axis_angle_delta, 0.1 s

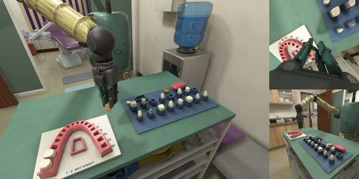R 818 -260 154, 0 0 -100, 73 68 0, 18. Base. Camera 1250 -351 478, -76 36 -54, 44 90 -2

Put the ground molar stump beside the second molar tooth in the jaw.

position: 0.6 -5.3 0.0; rotation: -0.04 0.00 1.00 6.0; gripper: 1.0
base: 0.0 0.0 0.0
